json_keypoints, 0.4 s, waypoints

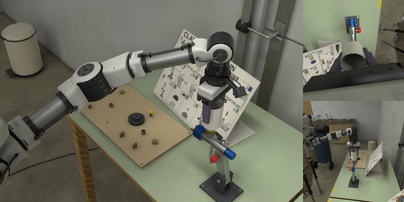R 745 -391 276, 0 -1 -100, -99 13 0, 57. Base. Camera -36 -702 1030, 63 42 -65, 55 -83 -1
{"arm": {"points": [745.8, -389.8, 396.4, 783.6, -395.7, 276.3, 707.3, -386.1, 276.4]}, "base": [0.0, 0.0, 0.000]}

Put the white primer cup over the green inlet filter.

{"arm": {"points": [745.9, -388.6, 395.7, 778.0, -404.4, 275.8, 713.1, -375.6, 275.7]}, "base": [0.1, 0.4, 0.000]}
